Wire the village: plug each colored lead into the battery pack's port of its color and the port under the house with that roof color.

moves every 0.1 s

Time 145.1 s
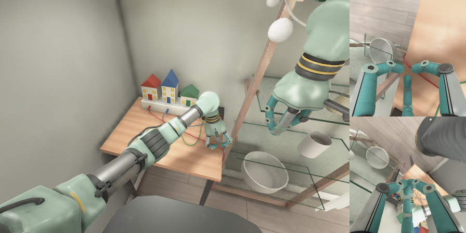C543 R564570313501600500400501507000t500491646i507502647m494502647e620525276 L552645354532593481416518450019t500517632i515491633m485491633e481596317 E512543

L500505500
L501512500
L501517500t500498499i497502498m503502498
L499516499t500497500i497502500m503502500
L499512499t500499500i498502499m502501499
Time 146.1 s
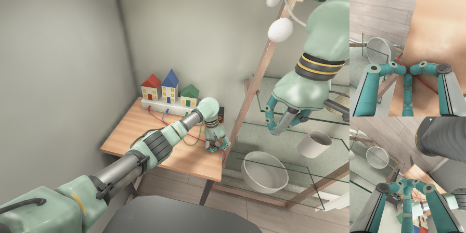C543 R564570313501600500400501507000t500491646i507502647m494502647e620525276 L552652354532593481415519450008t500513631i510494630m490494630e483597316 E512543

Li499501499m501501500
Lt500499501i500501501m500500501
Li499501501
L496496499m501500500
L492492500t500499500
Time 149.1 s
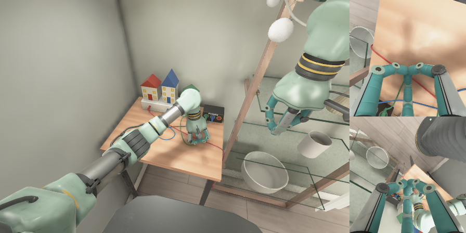C543 R564570313501600500400501507000t500491646i506502647m493502646e621525276 L529645360522596486419511442000t500508634i506496634m494496633e465600320 E512543

hold
hold
hold
Lm503502498
Lt500497498
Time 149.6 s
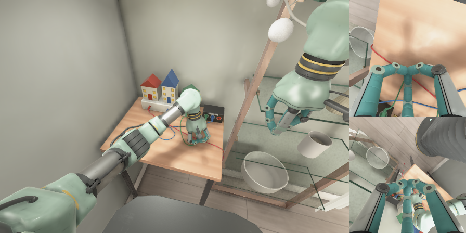C543 R564570313501600500400501507000t500491646i506502647m493502646e621525276 L529645360522596486419511442000t500508634i506496634m494496633e465600320 E512543

hold
L500498498501502500500t500498498i497502497m502502498
L503496498503507500500t500502499i502500498m498499499
L510494496506513501500t500508499i508496498m492496499
L518494494508520502500t500509499i510495499m490495499
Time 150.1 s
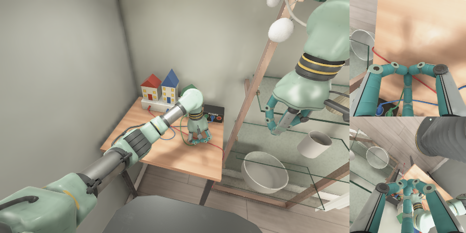C543 R564570313501600500400501507000t500491646i506502647m493502646e621525276 L531644359521597488414512450007t500512633i510495632m490495632e466600320 E512543

L527495491509525503500m492496500
L532497491510527503500i504498501
L536500490510528503500m499499501
L536503490509528503500
L532507491508524504500i499500500m501500500
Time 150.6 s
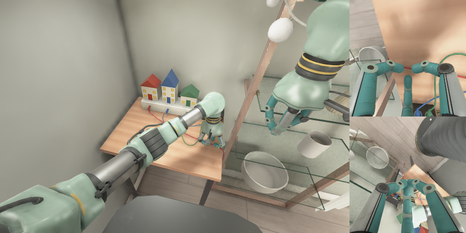C543 R564570313501600500400501507000t500491646i506502647m493502646e620525276 L545645356512599495401512491020t500517632i516492633m484491633e480596318 E512543

L524510493505516502500m501500500
L515513495503508501500
L506515497
L502513498
L499510498
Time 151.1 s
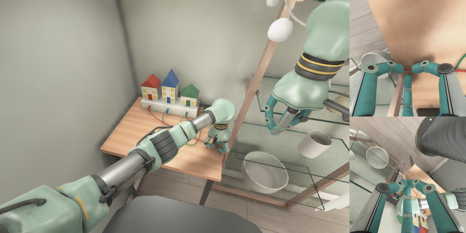C543 R564570313501600500400501507000t500491646i506502647m493502646e620525276 L551651355510599497401510502019t500517632i515492633m485491633e488594315 E512543

L499505498t500495500i496502500m504502500
hold
Li496503500m505502500
L499500498t500497501i495503500m505503500
Lt500497501
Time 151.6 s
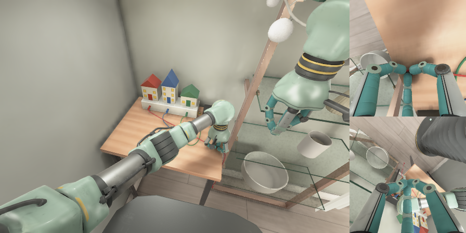C543 R564570313501600500400501507000t500491646i506502647m493502646e620525276 L551652355510599498401510501007t500512632i510494633m490494633e488595315 E512543

Lt500502501i495502500m504503500
Li495503500m505503500
Li495503500
Li494503499m505503499
Lt500501501i493503498m506503499
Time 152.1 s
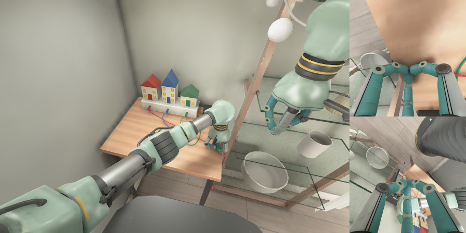C543 R564570313501600500400501507000t500491646i506502647m493502646e620525276 L551652355510599498401510502003t500514632i507497635m493498634e488595315 E512543

Li497501498m507502499
Lt500498500i493503495m506502496
Lt500495498i490505492m510503492
Rm506497498 Lt500493496i486506489m512505489
Lm512505490
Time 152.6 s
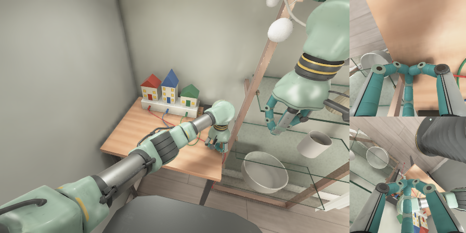C543 R564570313501600500400501507000t500491646i506502647m493502647e620525276 L551652355510599497401510501000t500511631i507499634m494500634e488595314 E512543

hold
Ri495497497
hold
L496499497
Rm505498497 L492499493
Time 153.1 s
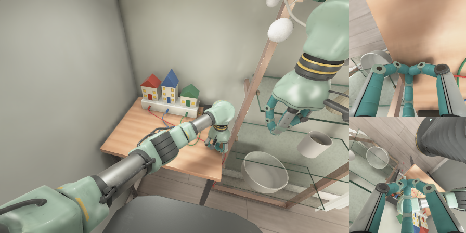C543 R564570313501600500400501507000t500491646i507502647m494502647e620525276 L551652355510599497401510501000t500511631i507499634m494500633e488595314 E512543

L484499488
L472499481
L462499479
L455500482
L452500488500500501500
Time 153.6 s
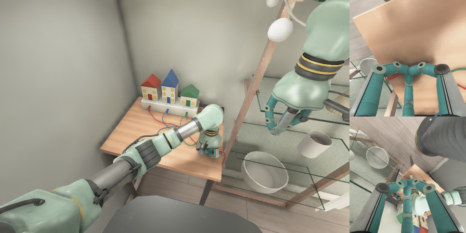C543 R564570313501600500400501507000t500491646i507502647m494502647e620525276 L538652348511599498401511501000t500511631i507499634m494500633e474605314 E512543

L450500495500500503500
L450499500500500504500
L451500504500500505500
L451500507501500505500e466502504
L452500509501500505500e468501503
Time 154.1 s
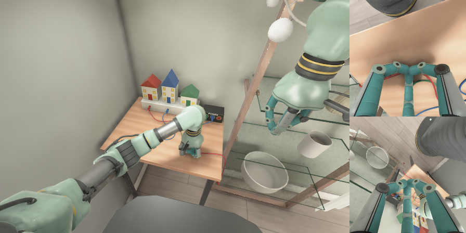C543 R564570313501600500400501507000t500491646i507502647m494502647e620525276 L518652349505600499400505502000t500511631i507499634m494500633e456608317 E512543

L452500510501500505500e468500502
L452499511501500505500e469498502
Ri496497497 L452499512501500505500
L452499513501500505500
L452499514501500504500
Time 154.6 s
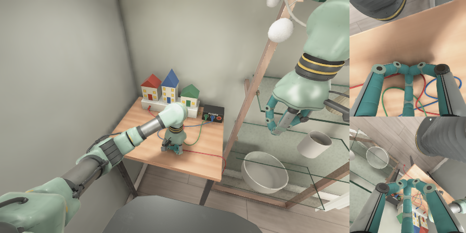C543 R564570313501600500400501507000t500491646i507502647m494502647e621525276 L498653354498600501400498502000t500511631i507499634m494500633e442608317 E512543

L452499514501500504500
L453499514501500504500e474498498
L453499513501500505500e476498497
Rt500504498 L454499513501500505500t500495497e477498496
L453499513e476497495
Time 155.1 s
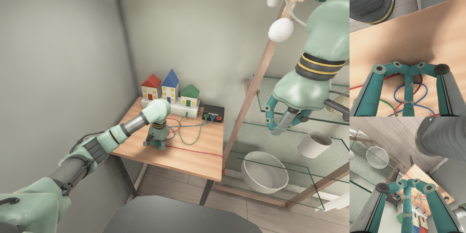C543 R564570313501600500400501507000t500491646i507502647m494502647e621525276 L478652360492600502400492502000t500511631i507499634m494500633e429606317 E512543

Ri495497497 L457499513501500502500e478498495
L464499510e482499495
L475499507501500501500
L486499503
hold
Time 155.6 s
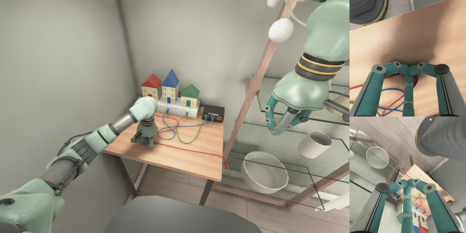C543 R564570313501600500400501507000t500491646i507502647m494502647e621525276 L466652364490599503401490502000t500510631i507499634m494500633e421605315 E512543

hold
hold
hold
hold
hold
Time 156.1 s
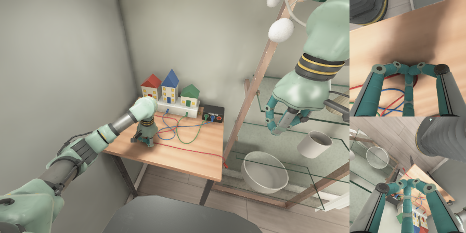C543 R564570313501600500400501507000t500491646i507502647m494502647e621525276 L466652364490599503401490502000t500510631i507499634m494500633e421605315 E512543

hold
hold
hold
hold
L494499501
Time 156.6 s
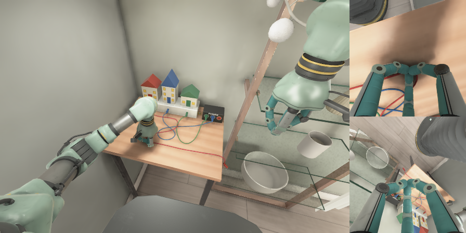C543 R564570313501600500400501507000t500491646i507502647m494502647e621525276 L466652364490599503401490502000t500510631i507499634m494500633e421605315 E512543

L488499504500500501500
L479499509
L474499512501500502500
L471499514501500503500
L470499514501500503500
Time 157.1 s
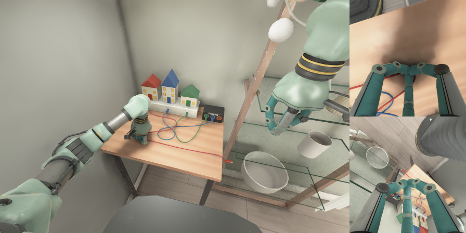C543 R564570313501600500400501507000t500491646i507502647m494502647e621525276 L457652369487599503401487502000t500510631i507499634m494500633e418604314 E512543

L470499515
L471499516501500502500
L472499517501500503500e501498502
L472499518e503498503
L473499518501500503500
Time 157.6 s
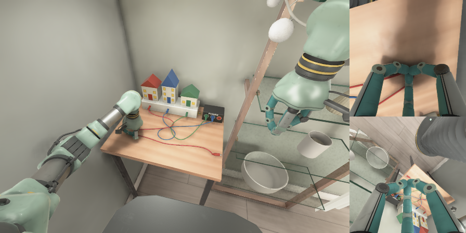C543 R564570313501600500400501507000t500491646i507502647m494502647e621525276 L444652376484599504401484502000t500510631i507499634m494500633e416602315 E512543

L473499518
L474499519501500503500
L475499519
L479499516501500502500
L484499512501500502500
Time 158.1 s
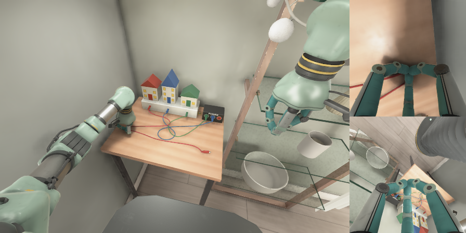C543 R564570313501600500400501507000t500491646i507502647m494502647e621525276 L433652385481598504402481502000t500510631i507499634m494500633e417599317 E512543

L491499507
hold
L499499500
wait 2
Lt500496498i488503492m510503493
L500498499t500501499i496499495m503498496
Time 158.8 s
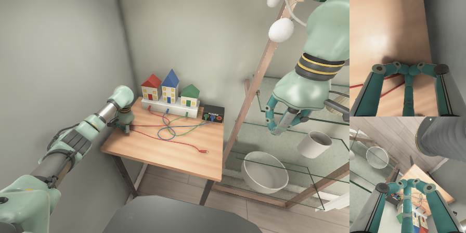C543 R564570313501600500400501507000t500491646i507502647m494502647e621525276 L432652386480598505402480502000t500510631i507499634m494500633e417598318 E512543

L500497499t500505501i505494498m494493499
Rm504498497 L500495499t500507501i508492498m491492499
L500489498t500506502i509493500m490492500
L502482497i506496501m494496501
Rt500504499 L511477494
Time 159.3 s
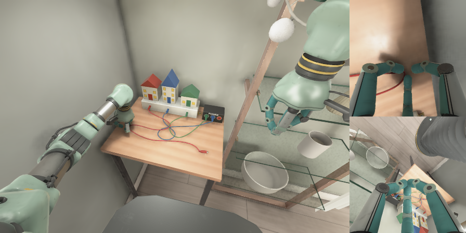C543 R564570313501600500400501507000t500491646i507502647m493503646e621525276 L432649386480598505402480502019t500517633i515491632m484491632e417597318 E512543

L523476490499498499500
L538478484496495497500
L549481480494491495500
L556485477492488494500m501500500
L557488476492487493500
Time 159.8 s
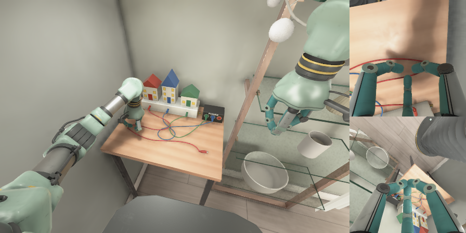C543 R564570313501600500400501507000t500492647i507503647m493503646e621525276 L450641379485599497401485492020t500518633i516491632m485491633e421595321 E512543

Rt500503498 L558490476493485491500e517486512
L557491476495484490500
L557493476496483489500
L557494476497482488500
Rm505497498 L558495476497481487500
